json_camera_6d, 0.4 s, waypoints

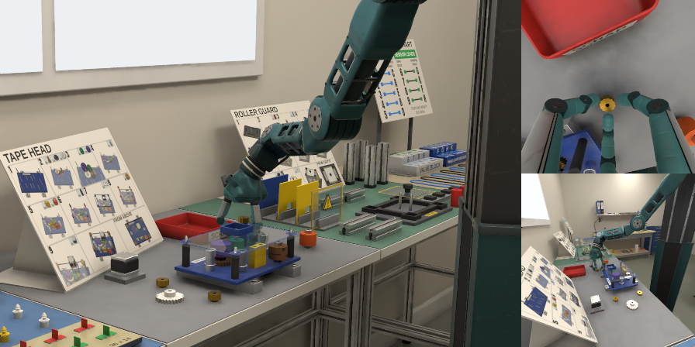R -37 151 2009, -2 98 19, 100 2 4, 32, tips 0 -25 152, 21 12 152, -21 12 152. Base. Camera 1401, 3 -98 -19
{"arm": {"position": [-0.037, 0.151, 2.009], "rotation": [-0.041, -0.190, 0.981, 0.999, 0.015, 0.044], "gripper": 0.032, "thumb": [0.000, -0.025, 0.152], "index": [0.021, 0.012, 0.152], "middle": [-0.021, 0.012, 0.152]}, "base": [0.000, 0.000, 0.000]}

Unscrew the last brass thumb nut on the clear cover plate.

{"arm": {"position": [-0.036, 0.049, 1.931], "rotation": [-0.462, -0.178, 0.869, 0.886, -0.063, 0.459], "gripper": 0.031, "thumb": [0.000, -0.025, 0.153], "index": [0.021, 0.012, 0.153], "middle": [-0.021, 0.012, 0.153]}, "base": [0.000, 0.000, 0.000]}
